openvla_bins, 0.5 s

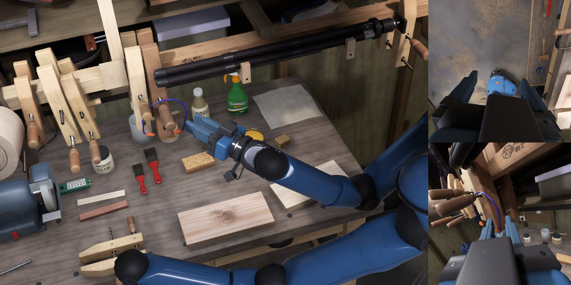R -49 -47 1440, -82 -44 36, 56 -49 67, 27. L -159 431 1410, 9 73 68, 2 -69 73, 94. Camera 1536, -8 -72 -68

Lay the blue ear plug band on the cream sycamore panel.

116 121 133 128 128 128 64 128 128 128 128 128 128 255
